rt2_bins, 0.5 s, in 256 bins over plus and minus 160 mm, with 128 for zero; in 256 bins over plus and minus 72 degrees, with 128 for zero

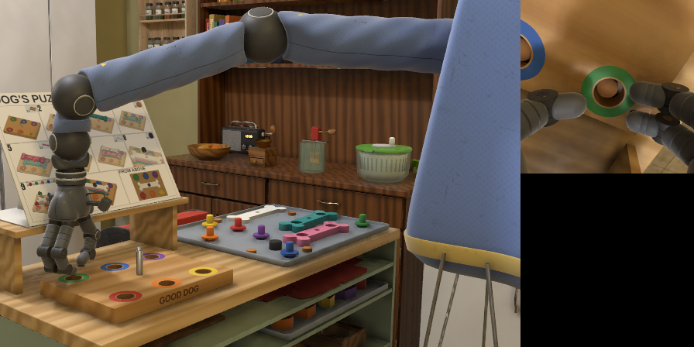R 823 300 932, 1 0 -100, -33 94 0, 38, tips 0 -31 158, 15 29 160, -15 30 160. Base. Camera -244 1116 1338, 58 -80 -15, -81 -59 1

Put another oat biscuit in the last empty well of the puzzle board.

0 116 156 155 147 135 129 122 128 112 143 128 144 143 128 144 143 128 128 128
